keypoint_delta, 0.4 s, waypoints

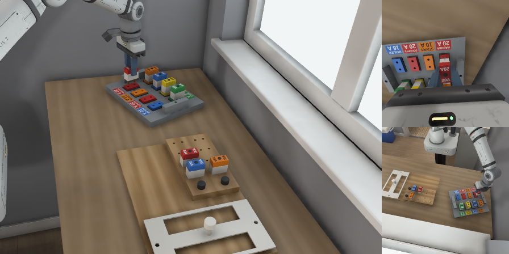R -162 684 1313, 1 100 1, -64 0 77, 23. Camera 776, 4 57 82, 100 -7 0

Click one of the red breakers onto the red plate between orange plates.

R500509498485499519514499483
